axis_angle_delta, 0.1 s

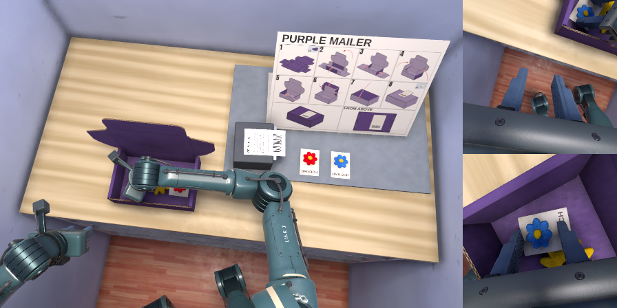R 525 -12 28, 28 27 -92, 71 -70 1, 46. L 425 135 150, 30 -16 -94, -43 -90 2, 33. Base. Camera 193 -166 1026, 29 -12 -95, -40 -91 -1

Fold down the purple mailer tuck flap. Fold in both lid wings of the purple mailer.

right position: 0.1 0.0 0.0; rotation: 0.54 0.64 0.54 0.3; gripper: 4.8
left position: 0.0 0.0 0.0
